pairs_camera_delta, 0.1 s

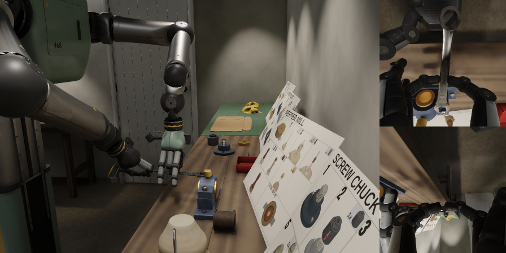R -153 157 1001, 37 61 70, -91 7 42, 5, tips 0 -12 129, 23 102 129, 0 10 131, -23 101 131. L -45 151 1005, 3 98 21, 29 -21 93, 11, tips 0 17 130, 23 -78 145, 0 -12 131, -23 -78 145. Base. Camera 435, -4 -98 -21

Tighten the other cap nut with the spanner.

R: position x=+9 y=+0 z=+3 grip=-1 thumb thumb_x=+0 thumb_y=+0 thumb_z=+0 index index_x=+0 index_y=+0 index_z=+0 middle middle_x=+0 middle_y=+0 middle_z=+0 ring ring_x=+0 ring_y=+3 ring_z=-3 | L: position x=+6 y=+0 z=+0 grip=-11 thumb thumb_x=+0 thumb_y=-9 thumb_z=-5 index index_x=+0 index_y=+0 index_z=+0 middle middle_x=+0 middle_y=+13 middle_z=-7 ring ring_x=+0 ring_y=+0 ring_z=+0 | base forward=+0 left=+0 turn_left=+0.0
